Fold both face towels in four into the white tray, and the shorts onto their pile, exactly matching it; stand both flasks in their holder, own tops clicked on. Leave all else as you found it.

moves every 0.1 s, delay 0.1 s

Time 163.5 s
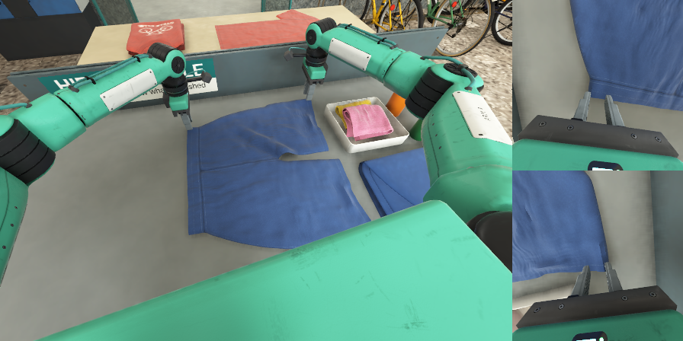C555 R549623425499600500487500599028e596564344 L443624385500600500520500402028e397564304

L501499499
hold
hold
hold
hold
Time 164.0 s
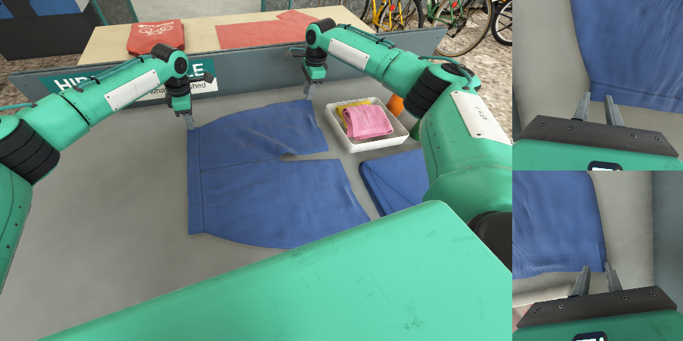C555 R549623425499600500486500599028e596564344 L444624386500600500520500402028e397564304

R499498498 L498499498
hold
R499498498 L498499498
hold
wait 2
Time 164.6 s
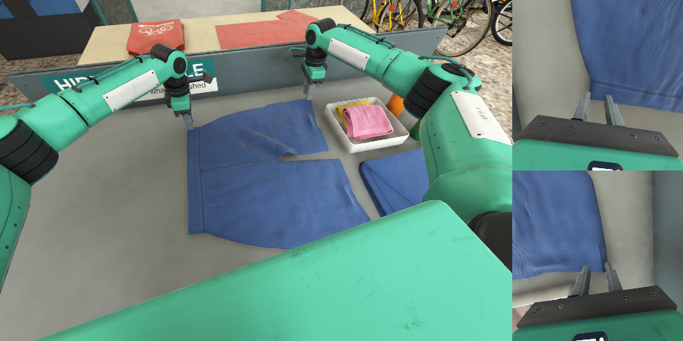C555 R549623425499600500486500599028e596564344 L443624386500600500520500402028e397564304

R499501501 L499501500
R499504503 L499504501
R498507505 L499508501
R498509504501500499500 L500510501499501500500
R499509502 L500509501
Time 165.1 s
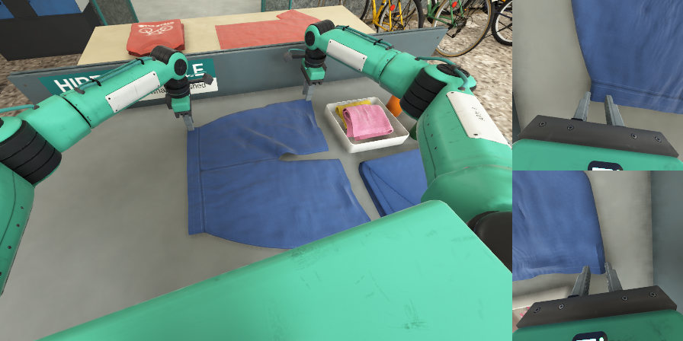C555 R549626427499600500486500599028e593566345 L443627386500600500520500402028e399566304

R500507500 L499508500
R500505499 L499506498
R499503498 L499504498
R499501498
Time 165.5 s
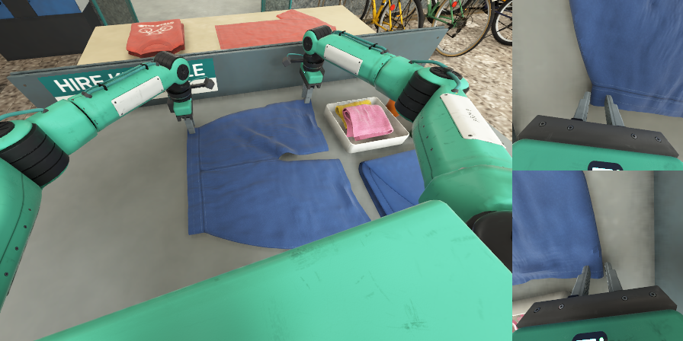C555 R549629428500600501486499599028e593567345 L443631387500600499519499402028e399567304

L500500499
hold
hold
R499499499
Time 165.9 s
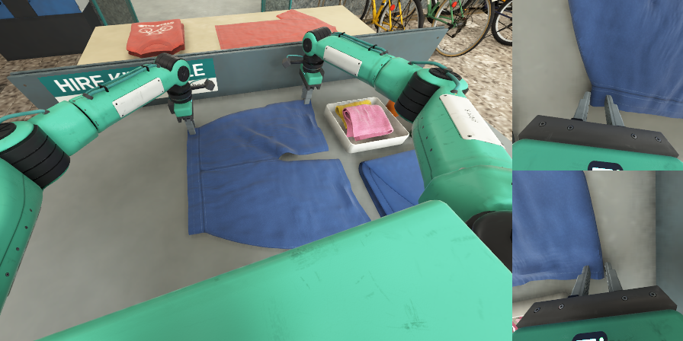C555 R549630428500600501486499599028e593567345 L443631387500600499519499402028e400567304

R499501499 L499501499
R500503499 L499503499
R500504498 L499505499
R500504498 L500504499501500500497
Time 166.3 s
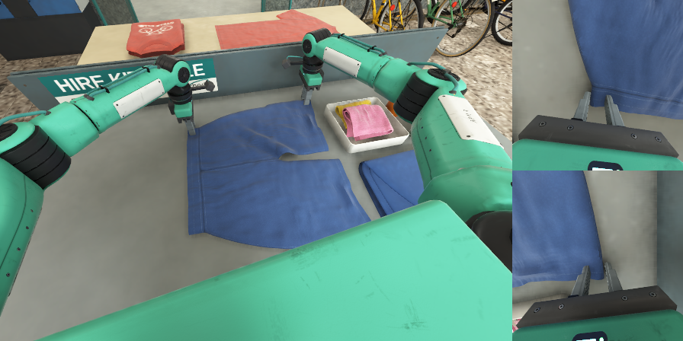C555 R549631428500600501486499599028e592568345 L443632387500600499519499402028e400568304

R499503499 L500504498501500500509
R499502499 L499503498500500500500
hold
hold
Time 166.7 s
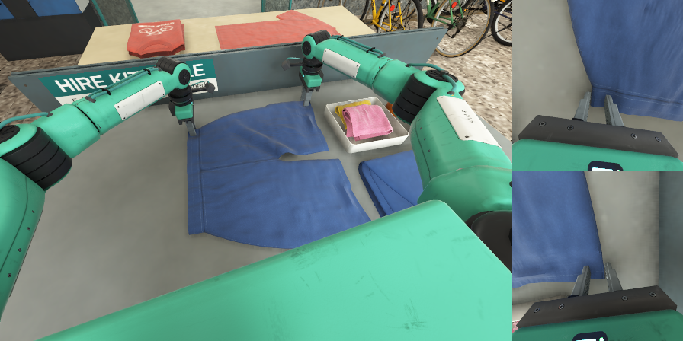C555 R549632428500600501486499599028e592568345 L443633387500600500519500402027e400569305

hold
R500502499500499500492 L500502498500500500493
hold
R500502499500500500497 L499503499
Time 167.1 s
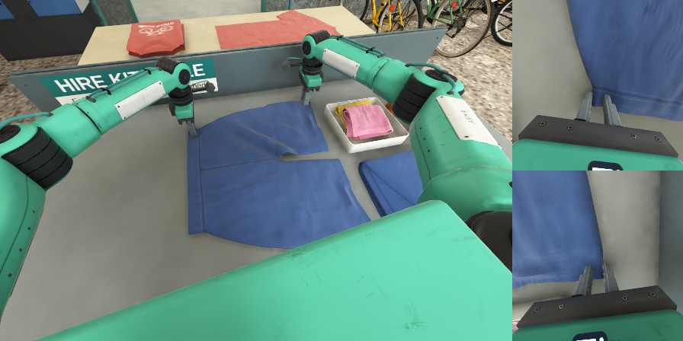C555 R549632428500600500485500599021e592568345 L443633387500600500519500402020e400569305

hold
R500502499500500500495 L499502499500500500493
hold
L499503499
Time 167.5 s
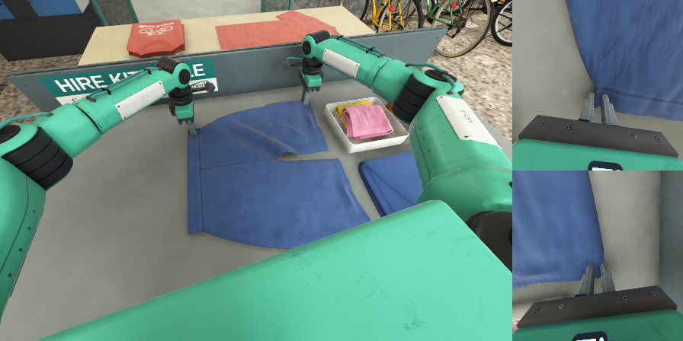C555 R549632428500600500485500599013e592568346 L443633387500600500519500402014e400569305

hold
R500502499501500500493 L499503499500500500493
R499502499501500500493 L499503499500500500493
R500502499500500499495
L499503498
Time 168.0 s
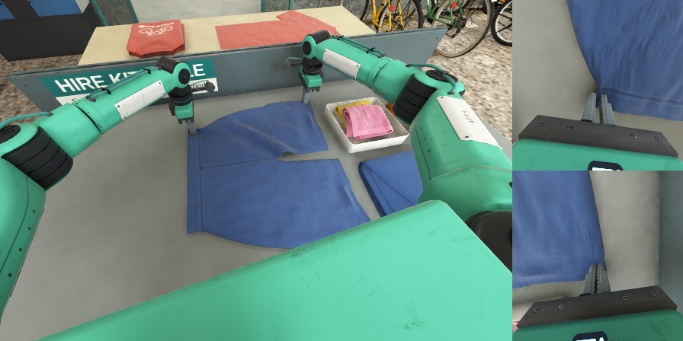C555 R549632428500600500485500599000e592568346 L443633387500600500519500402008e400569305

hold
L499503499
hold
R500501499 L499502499
hold
R500502499 L499503499
